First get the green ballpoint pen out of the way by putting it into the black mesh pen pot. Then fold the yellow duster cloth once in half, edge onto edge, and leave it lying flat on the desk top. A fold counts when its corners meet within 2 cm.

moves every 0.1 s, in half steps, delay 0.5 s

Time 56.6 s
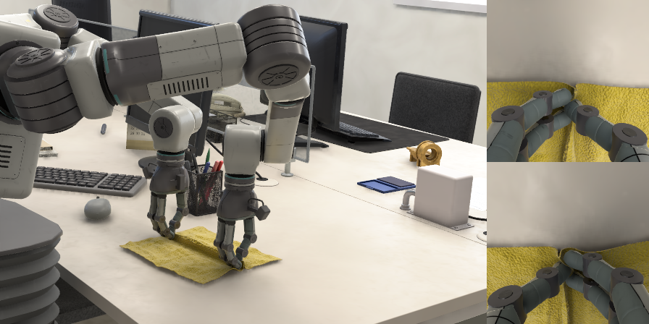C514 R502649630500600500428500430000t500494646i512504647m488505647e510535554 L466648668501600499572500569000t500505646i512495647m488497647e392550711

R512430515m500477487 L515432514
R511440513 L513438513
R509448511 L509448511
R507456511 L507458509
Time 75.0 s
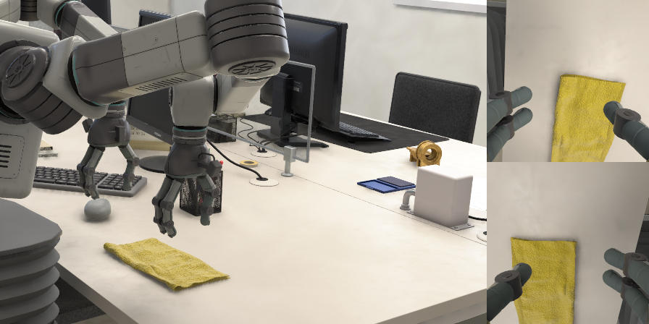C514 R480619598500600500428500430070t500456646i512543647m488542647e500526513 L436619649501600499572500569069t500544645i512457647m488457647e377528715

hold
hold
hold
hold
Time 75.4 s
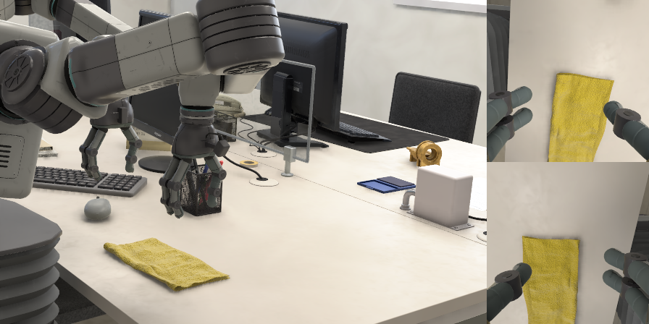C514 R482611599500600500428500430070t500456646i512543647m488542647e498526510 L437611652501600500572500569069t500544645i512457647m488457647e373525716

hold
hold
hold
hold
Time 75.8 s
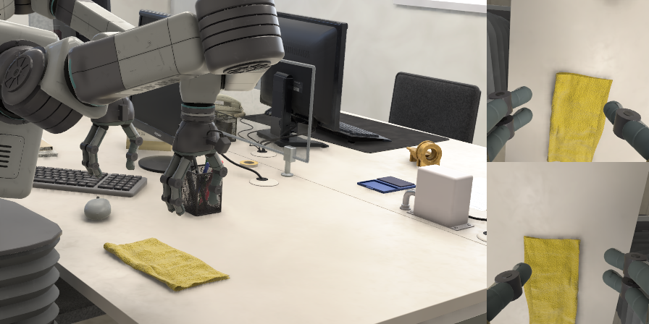C514 R482611599500600500428500430070t500456646i512543647m488542647e498526510 L437610652500600500572500569069t500544645i512457647m488457647e373525716

R498496500
hold
hold
hold
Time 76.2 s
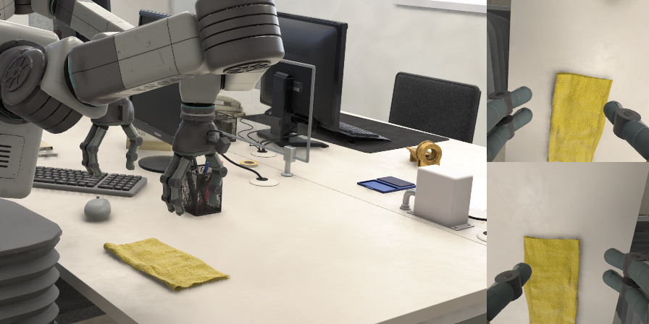C514 R482611599500600500428500430070t500456646i512543647m488542647e498526510 L437611652500600500572500569069t500544645i512457647m488457647e373525716

done
